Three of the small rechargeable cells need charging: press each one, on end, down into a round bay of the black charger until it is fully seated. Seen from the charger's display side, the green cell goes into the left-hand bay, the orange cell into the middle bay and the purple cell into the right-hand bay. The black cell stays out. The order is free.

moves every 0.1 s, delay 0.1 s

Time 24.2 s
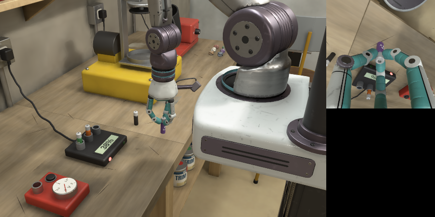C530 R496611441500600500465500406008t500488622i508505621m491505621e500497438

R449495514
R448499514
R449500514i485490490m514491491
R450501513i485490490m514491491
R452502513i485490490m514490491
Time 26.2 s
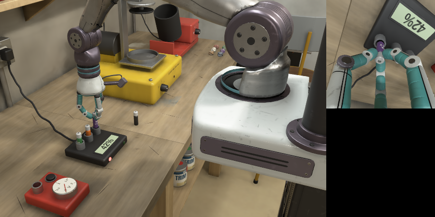C530 R450617451500600500465500406008t500488622i509505621m491505621e485518434

R502505500i491492494m508492494
R502505501i491492494m508492494
R501505501i491492493m508492494
R501505500i491492493m508492494
R501505500i491492494m508492495
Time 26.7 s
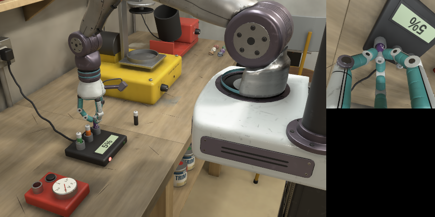C530 R450620451500600500465500406008t500488622i509505621m491505621e484520435

R501504500i491492494m508491494
R501503500i491492494m508491494
R502503500i491492494m508491494
Ri491492494m508491494
R501499500t500510495i490490493m510490493
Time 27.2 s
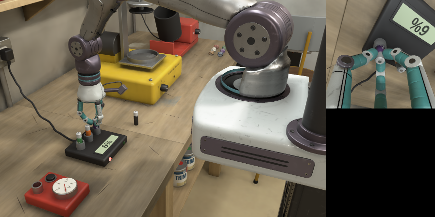C530 R450622451500600500465500406008t500488622i509505621m491505621e484522435

R501499501t500512494i488489491m511489492
R501500501i488489491m511489492
Ri488489491m511489492
Ri488489491m511489492
Ri488489491m511489492
